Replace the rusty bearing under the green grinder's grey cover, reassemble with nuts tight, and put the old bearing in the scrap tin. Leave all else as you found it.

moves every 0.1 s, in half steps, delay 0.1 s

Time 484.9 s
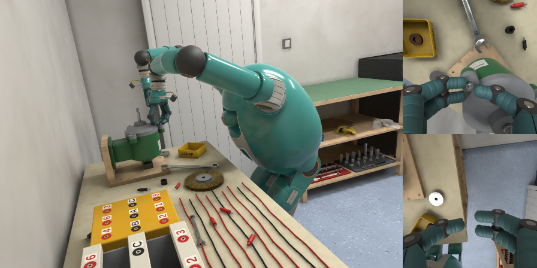C517 R432569604500600500479500598013t500484630i512514631m488514631e469513667 L449577539487599496454491411008t500513629i512488630m488488631e491515475

Lt500497500i500499501m500505500
Lt500502500m500505500
Lt500499498i500502499m500501498
Lt500494496i500506497m500504497
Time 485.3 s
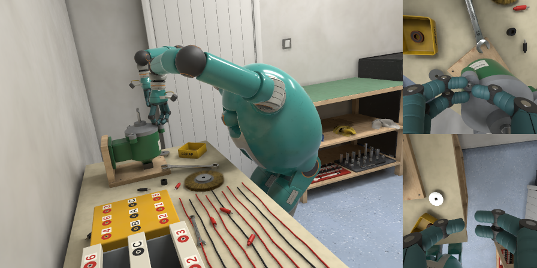C517 R432569604500600500479500598013t500484630i512514631m488514631e469513667 L449577539487599497456491411003t500512629i512489630m488494631e491515475

Lt500489493i500510495m500506494
Lt500489493i500510495m500507495
L498502500498508500500t500489493i500512495m500506497
L502502502494546499500t500489493
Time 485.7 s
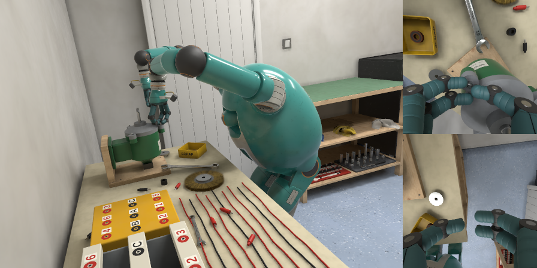C517 R432569604500600500479500598013t500484630i512514631m488514631e469513667 L449577539487599497456491411000t500510629i512489630m488499626e491515475

L501504504488586498500
L503504505486606497500t500488492i500513494m500503499e494512501
L504504503484610497500
L505504503484610497500
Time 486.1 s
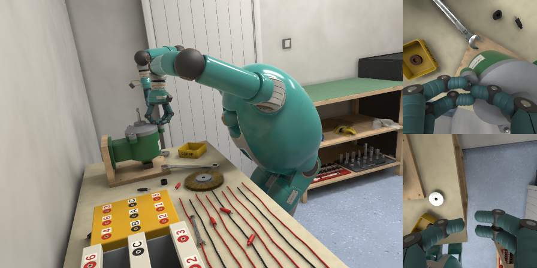C517 R432569604500600500479500598013t500484630i512514631m488514631e469513667 L449577540487599497417487445000t500510629i512489630m488500626e490517475

L506504501485612495500
L506504499487612495500
L506504499486610497500e497512493
L507504497486610497500
